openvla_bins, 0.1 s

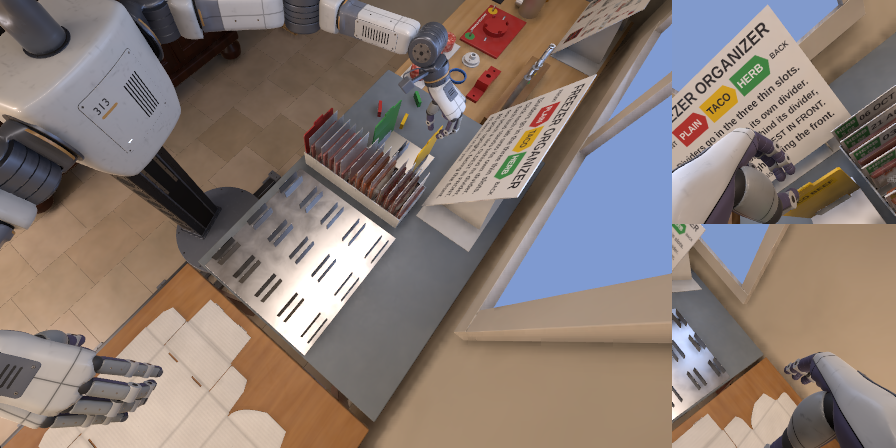R -292 176 404, -1 35 94, 93 35 -12, 96, tips 15 -12 123, 21 106 124, 4 106 125, -13 107 122, -28 104 102. L 275 -259 844, -1 35 94, -77 -60 22, 15, tips 15 -32 124, 24 -62 125, 7 -62 125, -10 -40 66, -22 -39 59. Base. Camera 906, 1 -35 -94

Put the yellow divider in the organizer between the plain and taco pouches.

128 128 128 128 128 128 255 128 128 128 128 128 128 128 128 128 128 128 128 128 128 128 128 128 128 128 128 128 40 128 128 128 128 128 128 128 128 128 128 128 128 128 128 128 128 128 128
